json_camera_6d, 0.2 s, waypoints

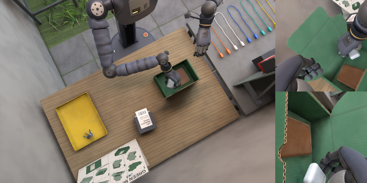R 222 -51 1128, -12 61 78, 96 26 -6, 41, tips 13 18 124, 21 73 126, 4 74 125, -12 67 121, -27 70 109. L 340 -254 1001, 0 33 94, 3 -94 33, 68, tips 15 -5 124, 21 -88 125, 4 -88 125, -12 -88 122, -28 -89 109. Base. Camera 1174, 0 -15 -99
{"right": {"position": [0.222, -0.051, 1.128], "rotation": [0.240, -0.749, 0.617, 0.963, 0.262, -0.058], "gripper": 0.041, "thumb": [0.013, 0.018, 0.124], "index": [0.021, 0.073, 0.126], "middle": [0.004, 0.074, 0.125], "ring": [-0.012, 0.067, 0.121], "little": [-0.027, 0.070, 0.109]}, "left": {"position": [0.340, -0.254, 1.001], "rotation": [-1.000, -0.023, 0.011, 0.026, -0.945, 0.327], "gripper": 0.068, "thumb": [0.015, -0.005, 0.124], "index": [0.021, -0.088, 0.125], "middle": [0.004, -0.088, 0.125], "ring": [-0.012, -0.088, 0.122], "little": [-0.028, -0.089, 0.109]}, "base": [0.000, 0.000, 0.000]}

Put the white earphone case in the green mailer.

{"right": {"position": [0.223, -0.044, 1.161], "rotation": [0.242, -0.748, 0.618, 0.964, 0.259, -0.065], "gripper": 0.026, "thumb": [0.014, 0.035, 0.121], "index": [0.020, 0.063, 0.124], "middle": [0.004, 0.068, 0.123], "ring": [-0.012, 0.067, 0.121], "little": [-0.028, 0.070, 0.109]}, "left": {"position": [0.339, -0.255, 1.001], "rotation": [-1.000, -0.024, 0.011, 0.026, -0.944, 0.328], "gripper": 0.067, "thumb": [0.015, -0.005, 0.124], "index": [0.021, -0.088, 0.125], "middle": [0.004, -0.089, 0.125], "ring": [-0.012, -0.088, 0.122], "little": [-0.027, -0.090, 0.109]}, "base": [0.000, 0.000, 0.000]}
